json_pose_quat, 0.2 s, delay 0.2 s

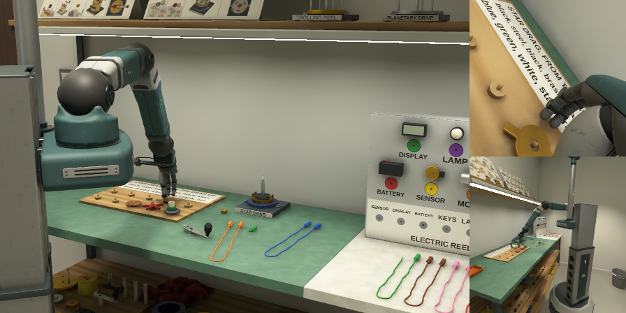R 332 622 856, 1 1 -100, 42 91 2, 58, tips 15 10 124, 24 83 125, 6 83 125. Base. Camera 19 -1325 1462, 26 94 -23, 96 -27 0
{"arm": {"position": [0.332, 0.622, 0.856], "rotation": [0.004, 0.213, 0.977, 0.008], "gripper": 0.058, "thumb": [0.015, 0.010, 0.124], "index": [0.024, 0.083, 0.125], "middle": [0.006, 0.083, 0.125]}, "base": [0.000, 0.000, 0.000]}

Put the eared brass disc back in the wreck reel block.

{"arm": {"position": [0.332, 0.622, 0.845], "rotation": [0.005, 0.214, 0.977, 0.009], "gripper": 0.047, "thumb": [0.015, 0.015, 0.124], "index": [0.024, 0.078, 0.125], "middle": [0.006, 0.078, 0.125]}}
